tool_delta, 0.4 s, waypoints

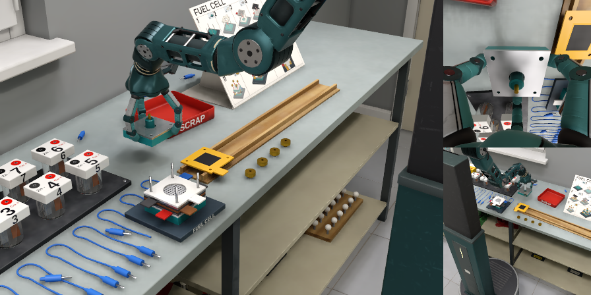R -167 655 1312, 0 100 -1, 41 -1 -91, 94, tips 0 -59 153, 50 29 153, -43 25 153. Base. Camera 744, 0 48 88, 100 0 0

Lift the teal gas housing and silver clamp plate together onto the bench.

R499501565501500499485t500518499i478480496m515485497 B500500500
